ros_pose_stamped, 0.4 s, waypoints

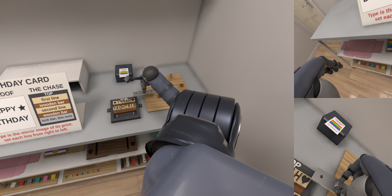R 386 -552 87, 0 0 -100, 65 -76 0, 1, tips 15 36 124, 16 58 125, 7 45 63, -10 42 56, -22 42 51. L 611 228 99, 0 0 -100, -100 0 0, 96, tips 15 12 123, 21 -106 124, 4 -106 125, -13 -107 122, -28 -104 102. Base. Head -60 48. Camera 89 -68 654, 33 -58 -75, -87 -50 0
right_pose: {position: {x: 0.3864, y: -0.5521, z: 0.0866}, orientation: {x: 0.938, y: 0.348, z: 0.002, w: 0.002}}
right_gripper: {position: 0.0005}
right_thumb: {thumb_x: 0.0148, thumb_y: 0.0360, thumb_z: 0.1242}
right_index: {index_x: 0.0161, index_y: 0.0580, index_z: 0.1252}
right_middle: {middle_x: 0.0067, middle_y: 0.0450, middle_z: 0.0632}
right_ring: {ring_x: -0.0098, ring_y: 0.0421, ring_z: 0.0561}
right_little: {little_x: -0.0220, little_y: 0.0420, little_z: 0.0507}
left_pose: {position: {x: 0.6109, y: 0.2276, z: 0.0990}, orientation: {x: 0.707, y: -0.707, z: -0.001, w: 0.000}}
left_gripper: {position: 0.0960}
left_thumb: {thumb_x: 0.0151, thumb_y: 0.0120, thumb_z: 0.1231}
left_index: {index_x: 0.0211, index_y: -0.1056, index_z: 0.1242}
left_middle: {middle_x: 0.0040, middle_y: -0.1062, middle_z: 0.1253}
left_ring: {ring_x: -0.0126, ring_y: -0.1069, ring_z: 0.1215}
left_little: {little_x: -0.0282, little_y: -0.1044, little_z: 0.1022}
base: {forward: 0.0000, left: 0.0000, turn_left: 0.000}
head: {pan: -1.053, tilt: 0.842}

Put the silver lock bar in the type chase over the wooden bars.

right_pose: {position: {x: 0.4037, y: -0.4592, z: 0.0850}, orientation: {x: 0.936, y: 0.351, z: 0.002, w: -0.004}}
right_gripper: {position: 0.0000}
right_thumb: {thumb_x: 0.0159, thumb_y: 0.0467, thumb_z: 0.1209}
right_index: {index_x: 0.0174, index_y: 0.0480, index_z: 0.1217}
right_middle: {middle_x: 0.0067, middle_y: 0.0451, middle_z: 0.0631}
right_ring: {ring_x: -0.0102, ring_y: 0.0415, ring_z: 0.0567}
right_little: {little_x: -0.0213, little_y: 0.0412, little_z: 0.0512}
left_pose: {position: {x: 0.6112, y: 0.2276, z: 0.0991}, orientation: {x: 0.707, y: -0.707, z: 0.000, w: 0.000}}
base: {forward: 0.0000, left: -0.0001, turn_left: 0.000}
head: {pan: -1.051, tilt: 0.842}
